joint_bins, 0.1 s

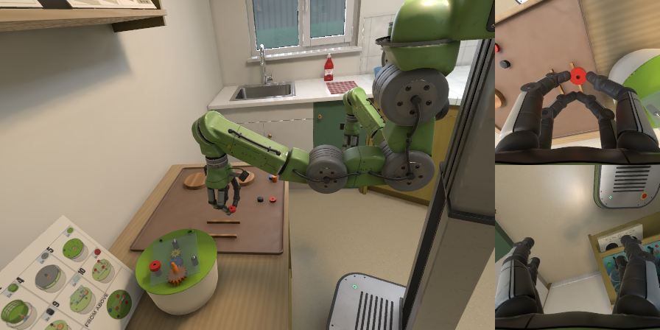R joints 48 -33 40 110 106 163 -32, 251 -385 35, 0 0 -100, 0 100 0, 126, tips 18 -74 147, 18 74 147, -18 74 147, -18 -74 147. L joints 15 -7 79 47 105 165 0, 504 307 155, 0 -1 -100, 0 100 -1, 20, tips 18 19 146, 18 -17 146, -18 -7 146, -18 4 146. Torso joints 742. Base. Camera 101 813 647, 45 -74 -49, -88 -46 -12

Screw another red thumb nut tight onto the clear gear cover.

128 128 128 128 128 128 128 255 128 128 128 128 128 128 128 128 128 128 128 128 139 140 124 120 128 128 126 11 128 128 128 128 128 128 128 128 128 128 128 128 128 128 128 128
